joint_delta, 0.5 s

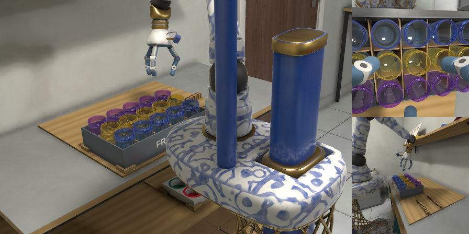R joints 43 22 31 105 2 69 -73, 434 -65 262, -16 27 -95, 52 84 15, 82, tips 0 -49 147, 42 24 147, -43 25 147. Torso joints 588. Base. Camera -713 924 803, 66 -61 -43, -70 -72 -5

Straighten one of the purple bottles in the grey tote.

done
